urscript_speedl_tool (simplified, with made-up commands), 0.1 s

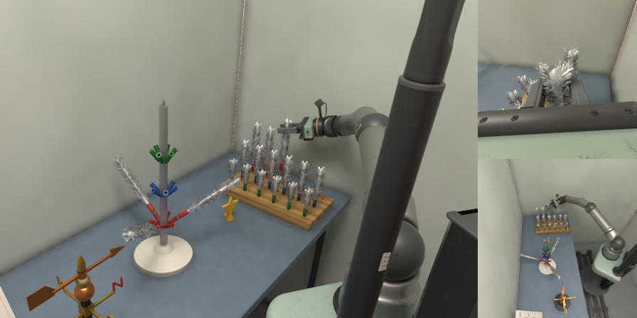R 206 567 1408, -91 26 33, 34 0 94, 30. Base. Camera 787, 4 45 89, 100 -8 0

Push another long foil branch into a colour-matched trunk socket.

speedl(in_tool([0.288, -0.036, -0.055, 0.00, 0.00, 0.00]), a=5)
rq_move(192)
set_base([0.000, 0.000, 0.00])
